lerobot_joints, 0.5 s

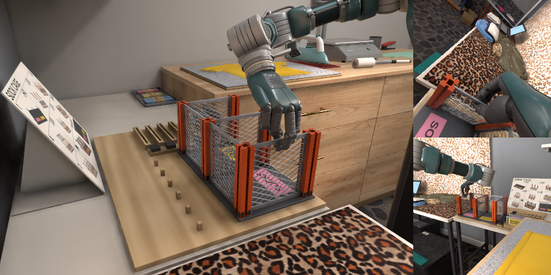R joints 69 31 -72 76 98 -63 -46, 601 -13 160, 1 4 -100, 15 99 5, 0, tips 14 42 124, 24 54 125, 7 55 125, -10 43 56, -22 42 51. Torso joints 667. Base. Camera 1011 380 401, -48 -79 -39, -85 52 -1
{"j1.pos": 69.0, "j2.pos": 30.9, "j3.pos": -71.6, "j4.pos": 75.9, "j5.pos": 97.8, "j6.pos": -62.6, "j7.pos": -46.2, "grip.pos": 0, "thumb_x.pos": 14.4, "thumb_y.pos": 41.9, "thumb_z.pos": 123.8, "index_x.pos": 23.5, "index_y.pos": 53.8, "index_z.pos": 125.0, "middle_x.pos": 6.6, "middle_y.pos": 54.8, "middle_z.pos": 124.6, "ring_x.pos": -10.3, "ring_y.pos": 42.8, "ring_z.pos": 55.7, "little_x.pos": -22.2, "little_y.pos": 42.2, "little_z.pos": 51.0, "t1.pos": 667.2, "forward.pos": 0.0, "left.pos": 0.0, "turn_left.pos": 0.0}

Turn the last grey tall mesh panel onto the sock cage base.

{"j1.pos": 69.7, "j2.pos": 31.1, "j3.pos": -71.2, "j4.pos": 76.5, "j5.pos": 97.9, "j6.pos": -63.4, "j7.pos": -45.5, "grip.pos": 4, "thumb_x.pos": 14.5, "thumb_y.pos": 38.2, "thumb_z.pos": 123.5, "index_x.pos": 22.8, "index_y.pos": 56.8, "index_z.pos": 125.3, "middle_x.pos": 6.7, "middle_y.pos": 57.4, "middle_z.pos": 125.1, "ring_x.pos": -10.6, "ring_y.pos": 42.2, "ring_z.pos": 56.3, "little_x.pos": -21.8, "little_y.pos": 42.2, "little_z.pos": 51.2, "t1.pos": 667.3, "forward.pos": 0.0, "left.pos": 0.0, "turn_left.pos": 0.0}
